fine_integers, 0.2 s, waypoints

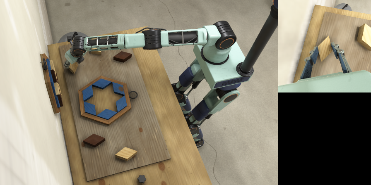R 768 -234 58, 20 -36 -91, -86 -50 0, 54. Base. Camera 753 865 1509, -18 -48 -86, -96 27 5
76844,-23371,5849,24975,-14340,5340,5378,0,0,0

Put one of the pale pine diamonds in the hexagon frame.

75558,-20812,10124,24986,-14456,5322,4399,13,24,-1
